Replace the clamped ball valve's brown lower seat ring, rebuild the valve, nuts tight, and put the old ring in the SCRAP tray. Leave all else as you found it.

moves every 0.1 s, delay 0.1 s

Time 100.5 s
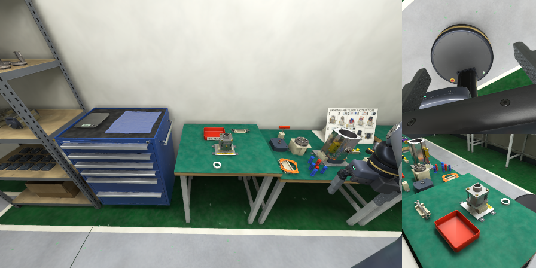C536 R618610314499600500595501468110e558532257 E518536

hold
B503500501
B509501504
B518503507
B528504511
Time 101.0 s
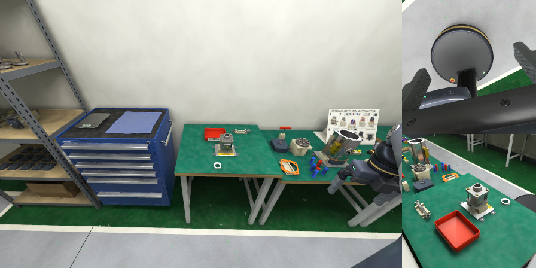C536 R620610316499600500595501469110e560533258 E518536

B537505515
B544506518
R500500501 B550507520
B556508522
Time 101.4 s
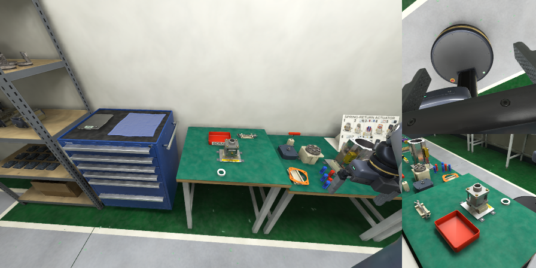C536 R619609321499600500596501471110e560532259 E518536

B561509524
B565510526
B567510527
B568511527
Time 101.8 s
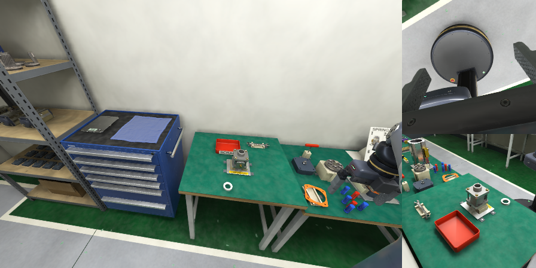C536 R622611315499600500595501470110e563534254 E518536

B567511527
B566510527
B563509526
B560509524
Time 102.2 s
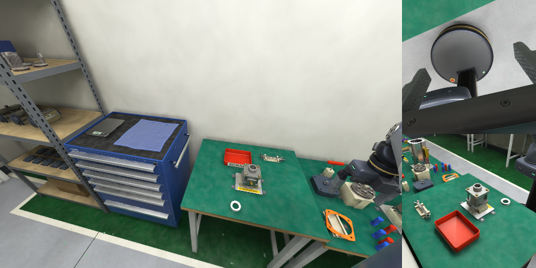C536 R620609319499600500595501470110e560532257 E518536

B555508522
B548507519
B541506516
B532505513
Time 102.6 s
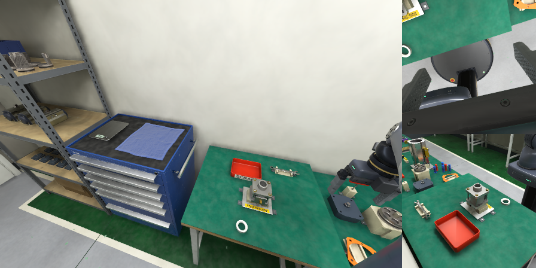C536 R619609318499600500596501470110e560532257 E518536

B524503510
B515502506
hold
hold
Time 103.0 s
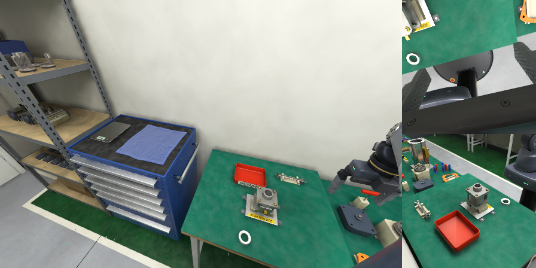C536 R618611317499600500595501469110e559533258 E518536

hold
hold
hold
E491506
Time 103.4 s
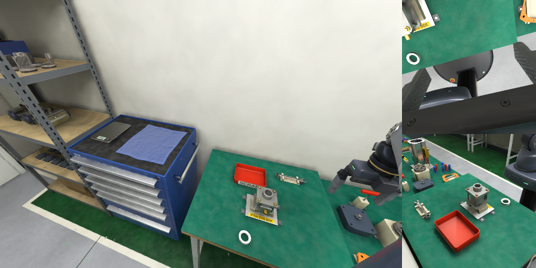C536 R618611317499600500595501469110e559533259 E518536

E468521
E440539
E423551
E427548
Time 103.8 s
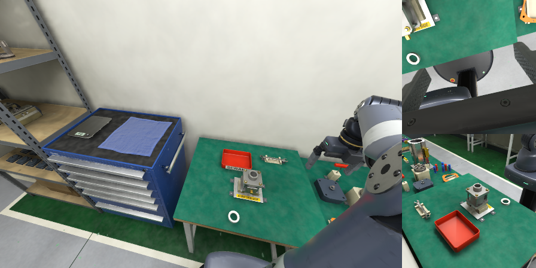C541 R609607328499600500598501479110e556530265 E509542

E452532
hold
hold
hold
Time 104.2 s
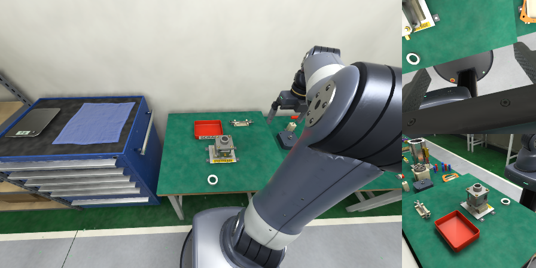C550 R581607352499600500600501504110e545530277 E497550

hold
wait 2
R490505500500502500500
R479511500500505500500
R468517500500507500500
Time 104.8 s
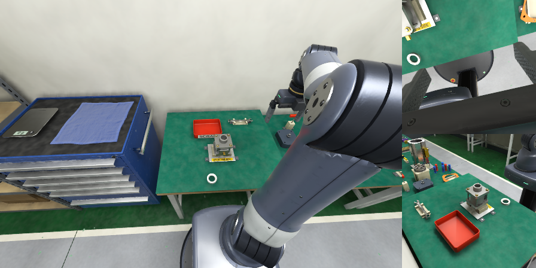C551 R578608353499600500600501503110e544529277 E497550

R460522501500508500500
R456524501500509500500
R455525501501510500500
R455524501501510500500
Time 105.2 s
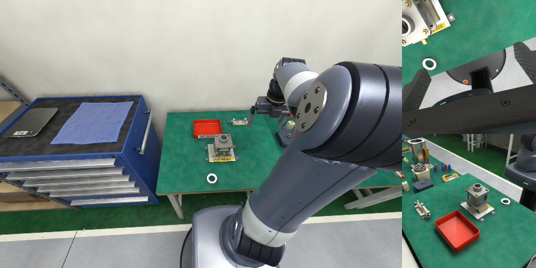C551 R562617353500600499600500491110e541529276 E497550

R454524501500510501500
R455525502500510501500
R455525502500510500500
R455524501501509500500
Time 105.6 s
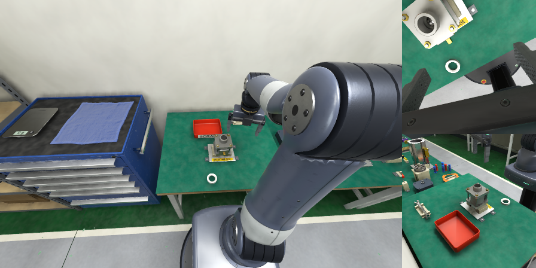C551 R542627354500600500597500476110e537529279 E497550

R458522501501509501500
R468517500500507501500
R478512500500505501500
R489506500
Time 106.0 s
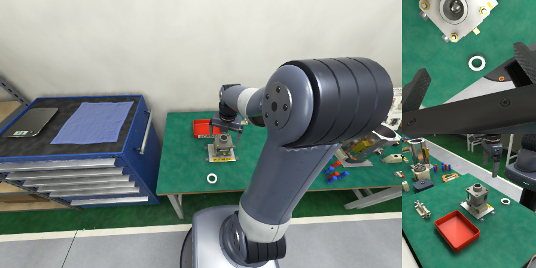C551 R525637354501600500593499464110e533531284 E497550

hold
hold
hold
hold
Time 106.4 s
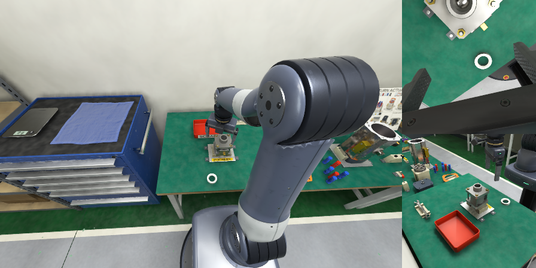C551 R521639354500600500592500462110e532531285 E497550

hold
R501499500
hold
R501499499
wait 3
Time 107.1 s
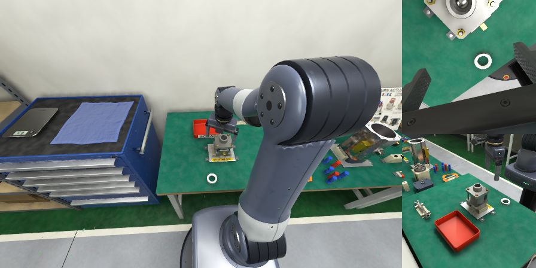C551 R522638354500600500592500462110e532531285 E497550

B507495500
B518487500
B525482500
B521485500
B510493500
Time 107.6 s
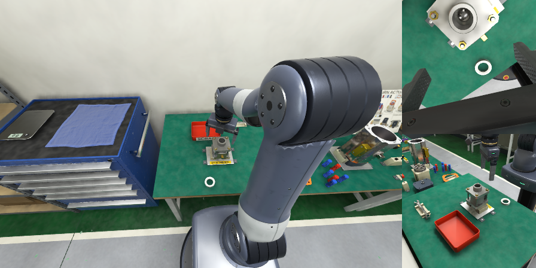C550 R523634359500600500593500462110e534526290 E497550

hold
hold
hold
hold
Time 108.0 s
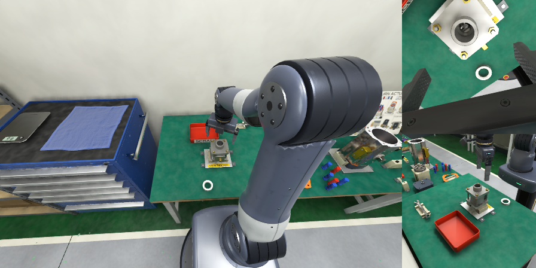C550 R523636356500600500593500463110e535528288 E497550

hold
hold
R497497506500517500460
R494494513500535500460
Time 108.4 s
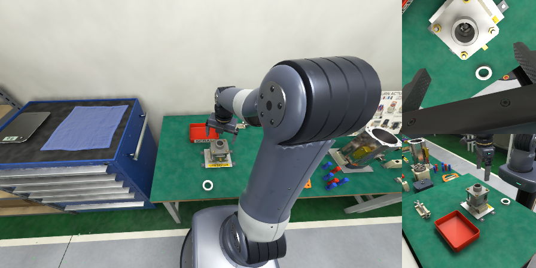C551 R520638355500600500593500463110e531530286 E497550

R491497517500544500460
R490502518500547501460
R491507518500549501460
R493511515501549500460
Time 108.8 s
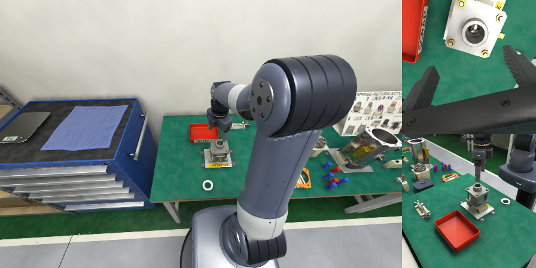C550 R516637362500600500554500416080e530532292 E497550

R494517512501549500460
R496521509500548500460
R498521505500540500466
R499517502501530500500
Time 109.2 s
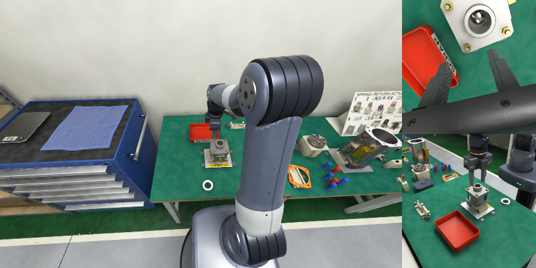C550 R517642369500600499485499401044e531534302 E497550

R500510499501516500500
hold
hold
R501499500500500501500
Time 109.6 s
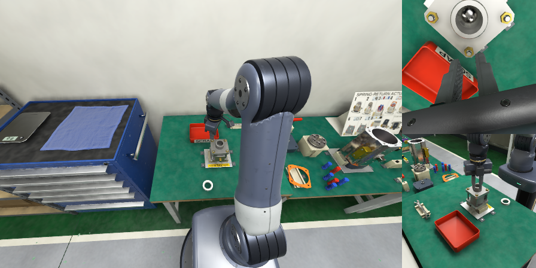C550 R516648370500600500458500409019e530535305 E497550

hold
hold
R500507499500499500500
R500515500500498500500
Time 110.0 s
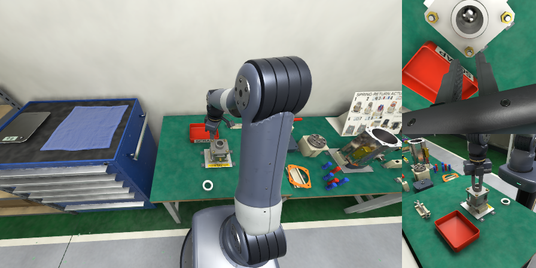C550 R516647370500600500458500409019e531535305 E497550

R500519500
R500517500
R501513499
R501509499
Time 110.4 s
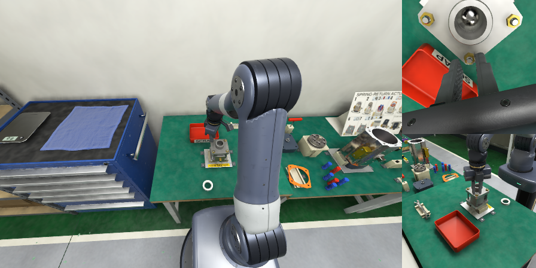C550 R516655370500600500460499408019e530538309 E497550

hold
hold
R500499499500500500480
hold
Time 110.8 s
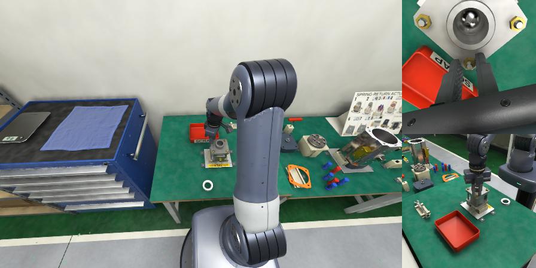C550 R516657370500600500460500408019e529539310 E497550

hold
R501500500
hold
hold
R501500500501479500500
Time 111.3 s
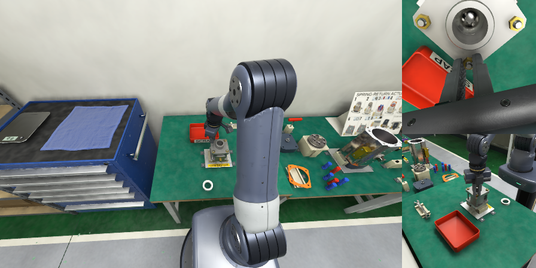C551 R513659369500600499459499409012e526541309 E497550

R501500500501458500500
R501500500500449500500
R501500500500446499500
R501500500500445499500
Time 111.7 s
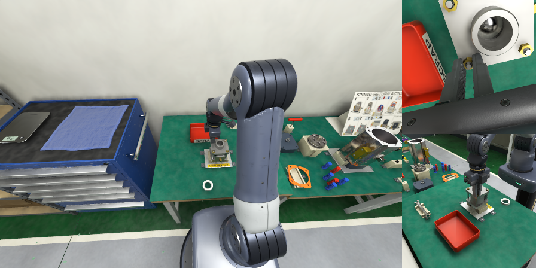C550 R513659369500600500518500402012e526541309 E497550

R501500500500444500500
R501500500500445500500
R501500500500445500500
R501500500500444500500
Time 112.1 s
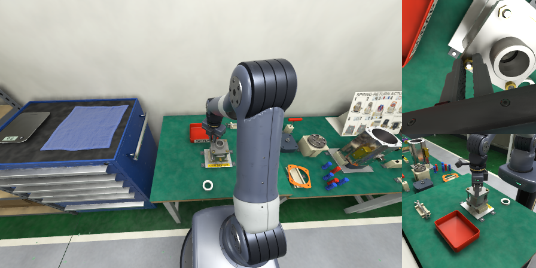C550 R513659368500600500585500447012e526541309 E497550

R501500500500445500500
R501500500500445500500
R500500500500445500500
R500500500500445500500
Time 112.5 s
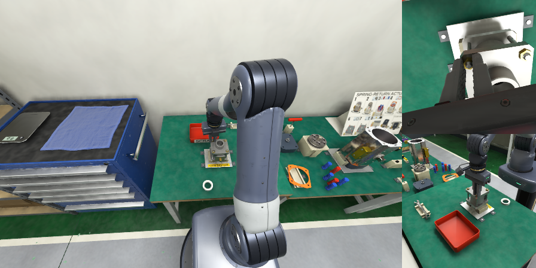C550 R513659368500600500596500527012e526541309 E497550

R500500500500444500500
R500500500500444500500
R500500500500444500500
R500500500500444500500
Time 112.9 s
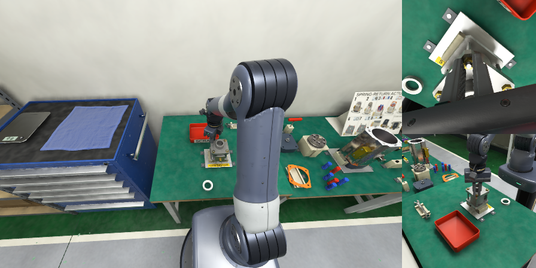C550 R513659368500600500544500590012e525541309 E497550

R500500500500444499500
R500500500500445499500
R500500500500445500500
R500500500500444500500
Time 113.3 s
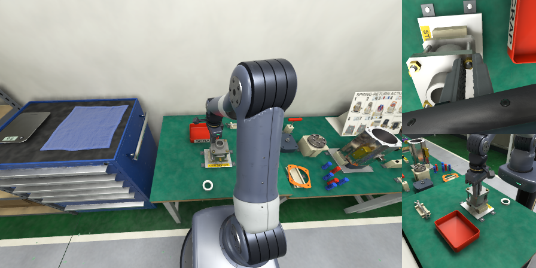C550 R516657370500600500463500593012e529539310 E497550

R500500500500444500500
R500500500500444500500
R500500500500447500500
R500500500500459500500
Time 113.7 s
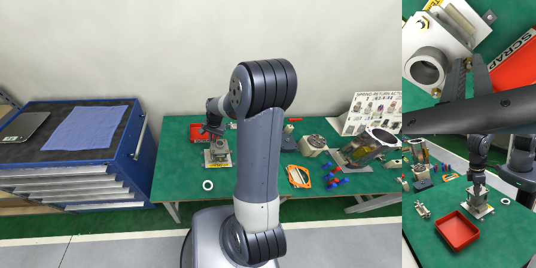C551 R513659369500600500406500535012e525541309 E497550

R500500500500473500510
R500500500500487500508
hold
hold
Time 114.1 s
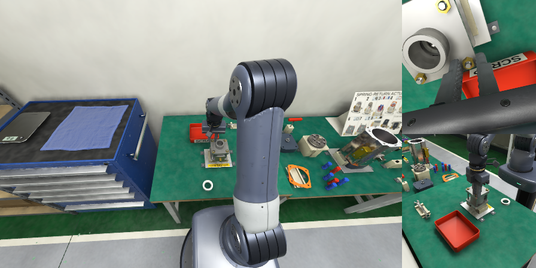C550 R516657370500600500400500501020e529539310 E497550

R501499499
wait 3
R501500499500523500500
R501500499500546500500
R501499499500555500500
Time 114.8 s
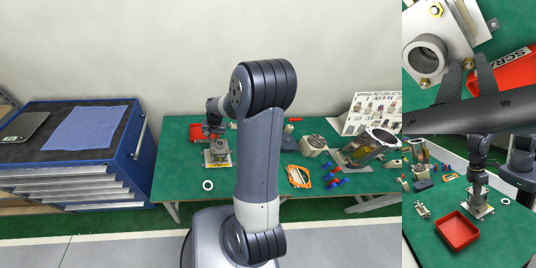C550 R516657370500600500403500524020e529539310 E497550

R500499499500555500500
R500499500501556500500
R500500500501556500500
R501500499500555501500
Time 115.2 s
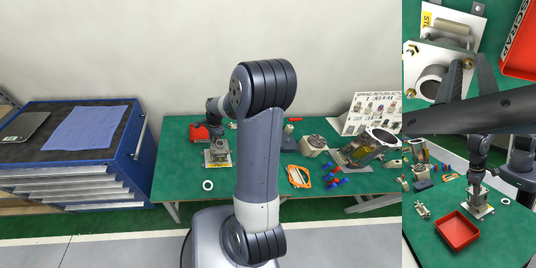C550 R516657370500600500453500588020e529539310 E497550

R501500499500556501500
R501499499500556500500
R500499499500555500500
R500499499500555500500
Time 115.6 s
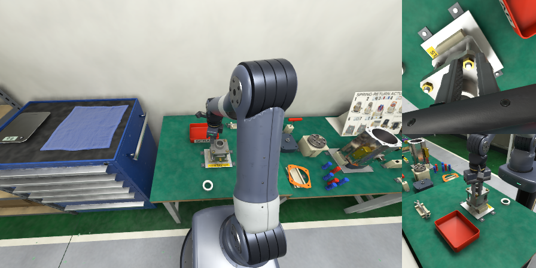C550 R516657370500600500534500594020e529539310 E497550

R501500499500555500500
R501500500500556500500
R501499500501555501500
R500499499501555501500
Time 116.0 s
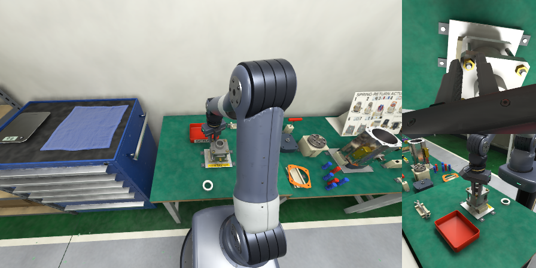C550 R516657370500600500592500538020e529539310 E497550

R500499499500555500500
R500500500500556500500
R501500500500555501500
R501499499500556501500
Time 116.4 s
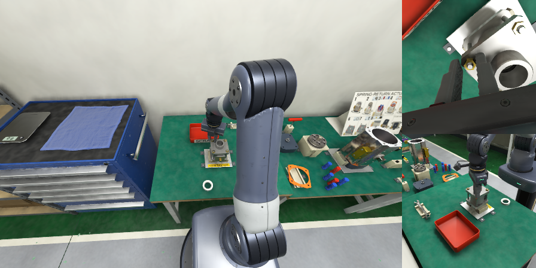C550 R516657370500600500591500458020e529539310 E497550

R501499499500556500500
R500500499500555500500
R500500499500555500500
R501499499500555500500
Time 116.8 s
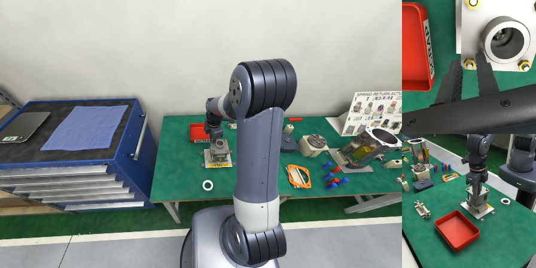C550 R516657370500600500530500404020e529539310 E497550

R501499499501555500500
R501499499501549500500
R500500499500540500500
R500500500500523500500
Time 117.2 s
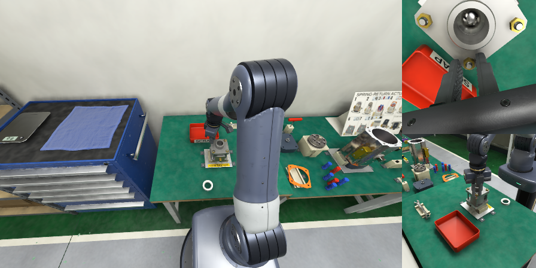C550 R516657370500600500455500411020e529539310 E497550

hold
hold
R501499499500500501489
hold
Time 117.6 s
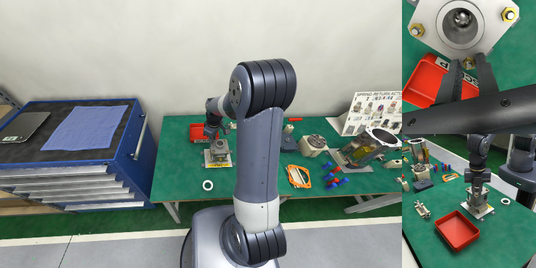C550 R516657370500600500444500417020e529539310 E497550

hold
hold
R501499500500496500500
R501499500500477499500
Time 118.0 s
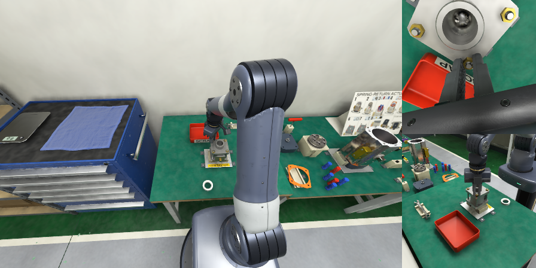C550 R516657370500600500444499417012e529539310 E497550

R501499500501456499500
R501499500501446500500
R501499500500444500500
R501499500500445500500
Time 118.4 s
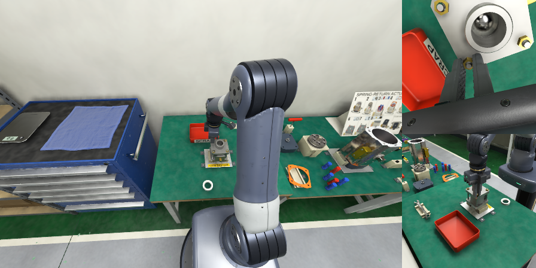C550 R516657370500600500505500400012e529539310 E497550

R501499500500445500500
R501499500500444500500
R501499500500444500500
R501499500500444500500
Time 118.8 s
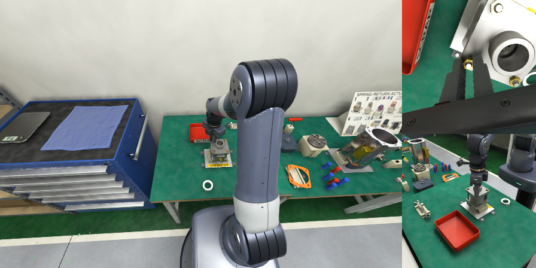C550 R516657370500600500577500437012e529539310 E497550

R501499500500444499500
R501499501501445499500
R501499501500445500500
R500499501500444500500
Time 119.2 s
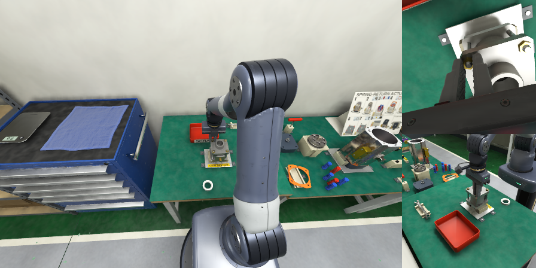C550 R516657370500600500599500515012e529539310 E497550

R500499501501444500500
R500499500501444500500
R500499500500444500500
R500499500500445500500
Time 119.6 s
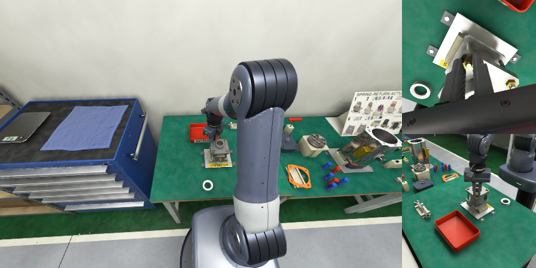C550 R516657370500600500555500584012e529539310 E497550

R500499500500445500500
R500499500500445500500
R500499500500444500500
R500499500500444500500
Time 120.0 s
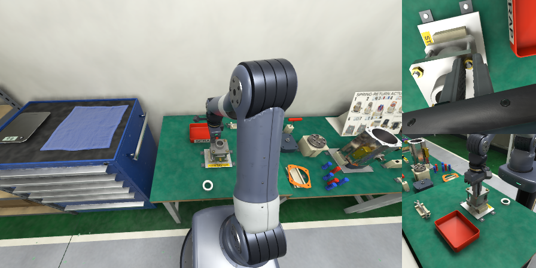C550 R516657370500600499476501597012e529539310 E497550

R500499500500445500500
R500499500500445500500
R500499500500446500500
R500499500500452500500
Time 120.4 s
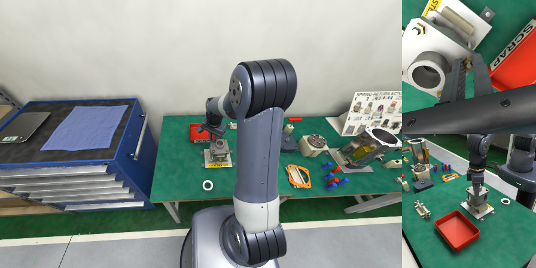C550 R516657370500600499412501547012e529539310 E497550

R500499500500460500510
R500499500500476500507
hold
R501500498
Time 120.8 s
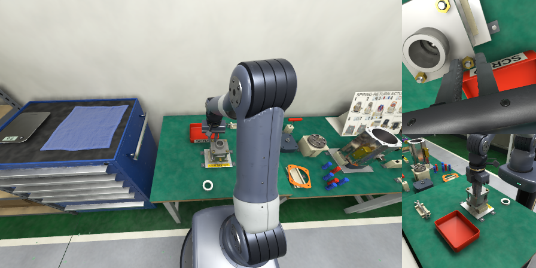C550 R516657370500600500400500501019e529539310 E497550

hold
hold
hold
R501499500501523501500
R501499500501546501500
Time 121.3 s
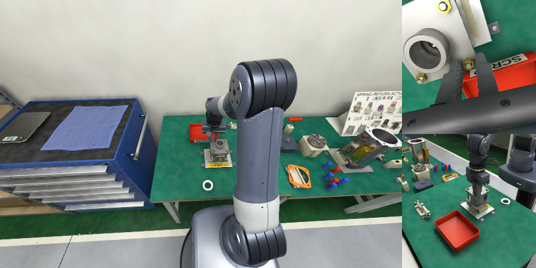C550 R516657370500600500400500501019e529539310 E497550

R500500499500555500500
R500500499500555500500
R501499499500555500500
R501499499500556501500
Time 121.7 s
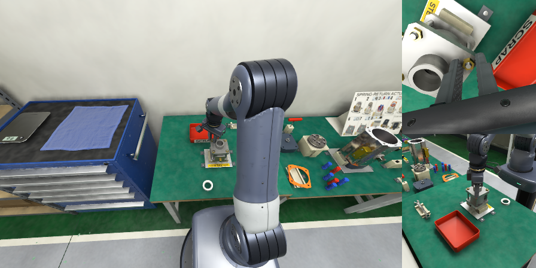C550 R516657370500600500428500569019e529539310 E497550

R500499500500555501500
R500500500500555500500
R501500499500555500500
R501500499500555500500
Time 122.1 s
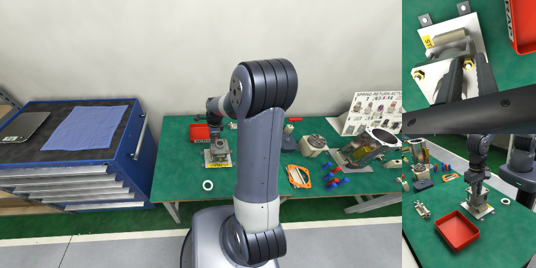C550 R516657370500600500503500600019e529539310 E497550

R501499499500555500500
R500499500500556500500
R500499499500555501500
R501500499500555501500
